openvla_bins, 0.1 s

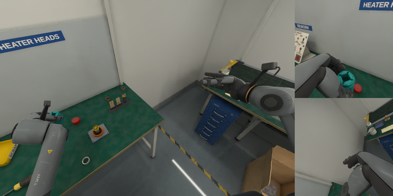R 237 -77 488, -85 -20 49, 53 -30 80, 96, tips 17 -13 122, 29 106 123, 6 107 125, -18 107 121. L -441 91 566, 8 8 99, 99 11 -8, 42, tips 17 -17 124, 26 -75 125, 6 -75 125, -14 -43 57. Base. Head -10 45. Camera 726, 0 -71 -70

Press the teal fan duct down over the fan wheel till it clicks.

128 128 128 128 128 128 255 128 128 128 128 128 128 128 128 128 128 128 128 142 131 135 128 128 128 72 128 128 128 128 128 128 128 128 128 128 128 128 128 128 128 128 128
